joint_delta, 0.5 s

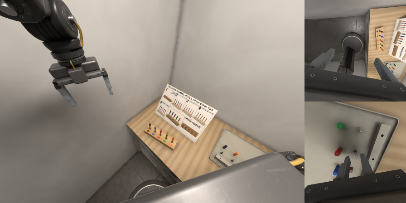R joints 40 96 -126 95 -4 0 -151, 59 -668 59, 0 0 -100, -84 55 0, 28. L joints 138 17 -110 109 -69 47 -164, 431 119 543, -8 -2 -100, 25 -97 0, 110. Torso joints 891. Base. Camera 129 -20 787, 67 -17 -72, -24 -97 0

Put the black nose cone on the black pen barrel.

R480450472461549500530500 B500500500
